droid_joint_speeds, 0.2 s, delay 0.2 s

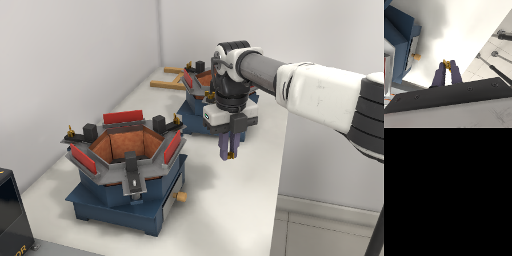R joints -35 103 92 121 80 82 -4, 612 -179 915, 0 0 -100, -99 -17 0, 14. Torso joints 625. Base. Camera 849 461 1369, -20 -84 -50, -97 23 0

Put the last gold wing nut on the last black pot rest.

[-0.01, 0.17, -0.04, -0.69, -0.25, 0.16, -0.58, 1.00, 0.000, 0.000, 0.000, 0.00]
